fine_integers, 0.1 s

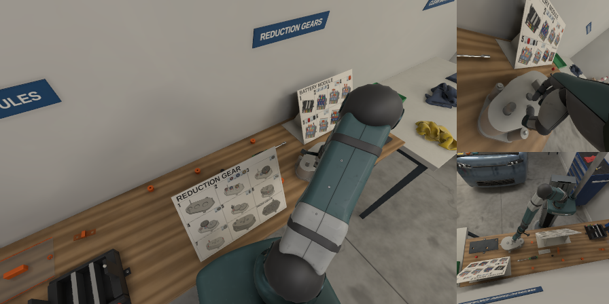R 445 -414 94, 5 -1 -100, 63 -78 4, 7, tips 17 31 107, 18 63 108, 6 43 74. Base. Head -17 50. Camera 14 150 853, 62 -19 -76, -29 -96 0
44521,-41355,9358,29367,10391,671,728,1743,3096,10666,1770,6327,10756,645,4321,7411,0,0,0,-2982,8704

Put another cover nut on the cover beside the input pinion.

44549,-41203,9444,29188,11003,178,750,1734,3122,10662,1723,6316,10741,641,4313,7412,0,0,1,-2979,8704
